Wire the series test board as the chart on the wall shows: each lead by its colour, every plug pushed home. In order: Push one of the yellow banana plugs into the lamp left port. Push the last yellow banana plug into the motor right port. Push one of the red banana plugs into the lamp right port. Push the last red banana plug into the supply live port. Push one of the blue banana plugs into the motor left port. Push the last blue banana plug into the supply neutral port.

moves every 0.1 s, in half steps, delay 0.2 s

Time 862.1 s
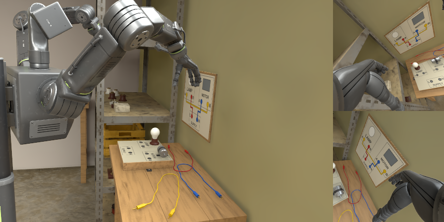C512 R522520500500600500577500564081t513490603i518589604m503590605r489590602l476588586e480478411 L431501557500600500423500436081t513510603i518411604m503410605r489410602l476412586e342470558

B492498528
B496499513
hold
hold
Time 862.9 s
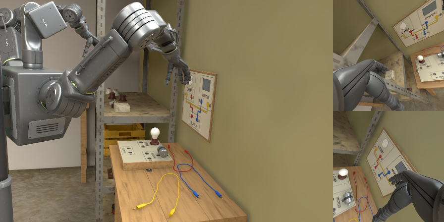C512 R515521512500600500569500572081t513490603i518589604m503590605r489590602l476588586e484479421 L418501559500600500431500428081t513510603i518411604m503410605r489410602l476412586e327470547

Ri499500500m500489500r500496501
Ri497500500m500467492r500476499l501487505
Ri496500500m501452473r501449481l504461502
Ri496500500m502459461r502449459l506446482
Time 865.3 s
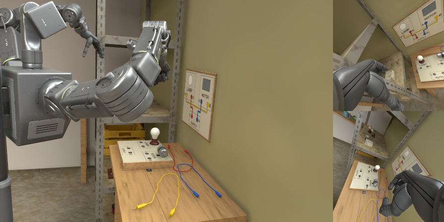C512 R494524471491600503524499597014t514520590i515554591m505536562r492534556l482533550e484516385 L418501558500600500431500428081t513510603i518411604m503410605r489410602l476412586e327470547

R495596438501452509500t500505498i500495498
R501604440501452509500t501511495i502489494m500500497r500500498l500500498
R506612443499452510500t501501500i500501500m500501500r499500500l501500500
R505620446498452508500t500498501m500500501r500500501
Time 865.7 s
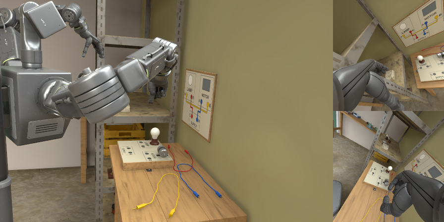C512 R493538462487599500497500600007t514525590i515552590m505536562r492534556l482533550e473515376 L417501558500600500431500428081t513510603i518411604m503410605r489410602l476412586e327470547

R506626448497450507500t500495503r500500501l500500501
R507630452497452507500i499503502
R507634457497454507500
R508636461496456505500
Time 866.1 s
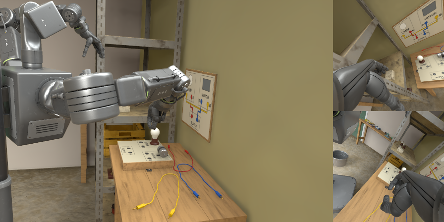C512 R495557453483598495471499596008t515525590i515554591m505537563r492534556l482533550e470517374 L418501558500600500431500428081t513510603i518411604m503410605r489410602l476412586e327470547

R509638463496460505500
R508640468495464503500
R506640472497470502500
R504632478497476502500
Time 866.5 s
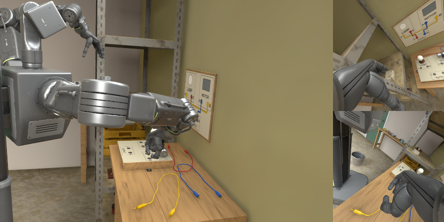C512 R497580447481598489449499586009t515525591i514554592m505536563r492534556l482533550e475520376 L418501558500600500431500428081t513510603i518411604m503410605r489410602l476412586e327470547

R503618483497482499500
R501596490497488499500
R499572496
R499546498
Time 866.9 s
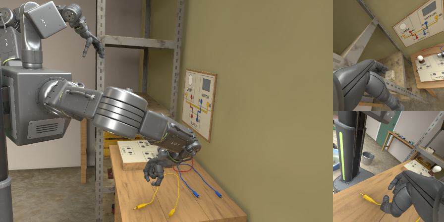C512 R498601443480597485438499578009t515525591i514554592m505536563r492534556l482533550e482526381 L418501558500600500431500428081t513510603i518411604m503410605r489410602l476412586e327470547

R497524499
hold
R497502499
hold
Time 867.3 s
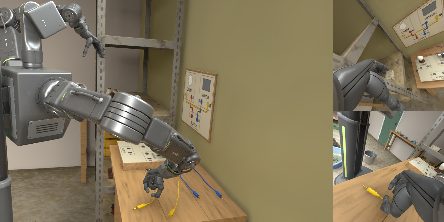C512 R498609443481597484436500577009t515525591i514554592m505536563r492534556l482533550e485529384 L418501558500600500431500428081t513510603i518411604m503410605r489410602l476412586e327470547

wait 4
R496496501
hold
hold
hold
R495500496
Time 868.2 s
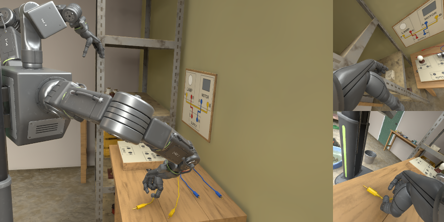C512 R498609443481597484436500577009t515525591i514554592m505536563r492534556l482533550e485529384 L418501558500600500431500428081t513510603i518411604m503410605r489410602l476412586e327470547

R490504492
R482510488502498499500
R476518482
R474524479
R475528481500498500500
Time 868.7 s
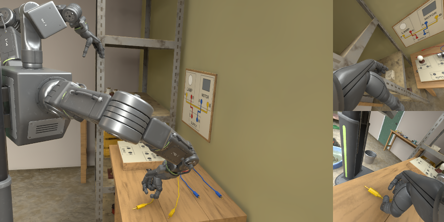C512 R497610442481597484436500577009t515525591i514554592m505536563r492534556l482533550e485528383 L418501558500600500431500428081t513510603i518411604m503410605r489410602l476412586e327470547

R480528484
R486524490
R491518494
R493512497
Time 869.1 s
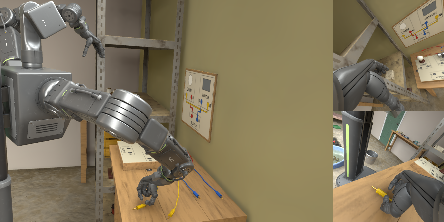C512 R493614439482597485435500576009t515525591i514554592m505536563r492534556l482533550e484528383 L418501558500600500431500428081t513510603i518411604m503410605r489410602l476412586e327470547

hold
hold
R498500501
hold
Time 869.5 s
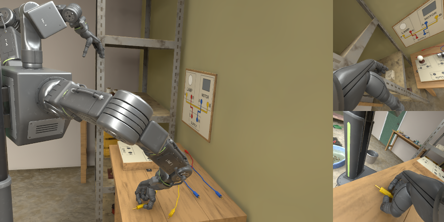C512 R493617438482597484435500576009t515525591i514554592m505536563r492534556l482533550e485528383 L418501558500600500431500428081t513510603i518411604m503410605r489410602l476412586e327470547

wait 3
R497502499
R497506499
R497508499
R497508499
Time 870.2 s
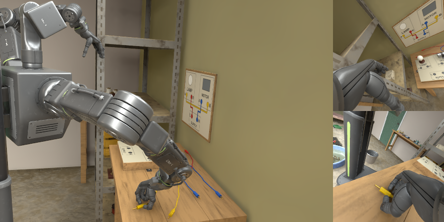C512 R493617438482597485435500576009t515525591i514554592m505536563r492534556l482533550e485529383 L418501558500600500431500428081t513510603i518411604m503410605r489410602l476412586e327470547

R499508498
R497498499
hold
hold
